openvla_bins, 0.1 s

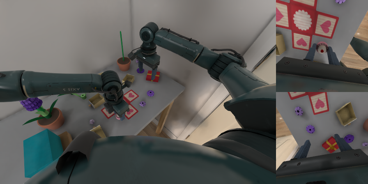R 47 -100 604, 1 64 77, -68 -56 47, 80. L -87 105 524, 1 65 76, 68 55 -48, 37. Base. Camera 1273, 0 -64 -77

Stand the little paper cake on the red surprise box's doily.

128 128 128 128 128 128 185 126 112 136 128 128 128 81 128 128 128
